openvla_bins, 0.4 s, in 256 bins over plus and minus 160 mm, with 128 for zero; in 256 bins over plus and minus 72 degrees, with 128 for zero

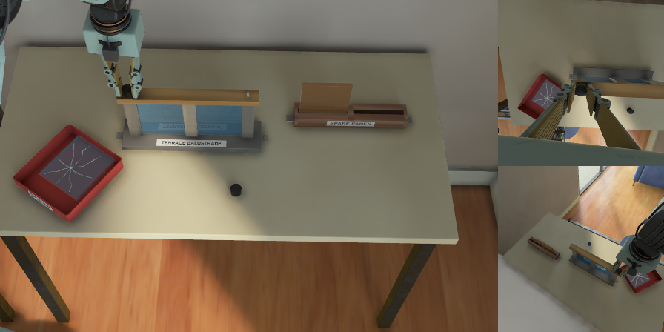R -307 -199 1748, -1 52 85, 99 9 -4, 29. Camera 1614, 1 -52 -85

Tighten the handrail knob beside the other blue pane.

128 128 128 128 128 128 57
